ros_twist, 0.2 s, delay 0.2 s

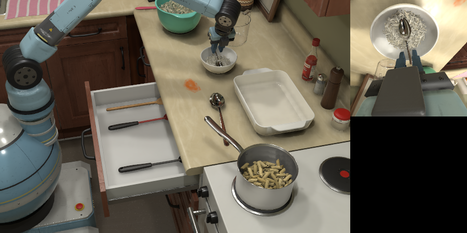R 928 -47 1000, -2 37 -93, -100 -4 0, 20. Camera 401 -1542 2062, 17 72 -67, 97 -23 0

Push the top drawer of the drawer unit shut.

twist: {linear: {x: -0.193, y: -0.086, z: 0.003}, angular: {x: -0.06, y: -0.41, z: 0.32}}
gripper: {position: 0.020}
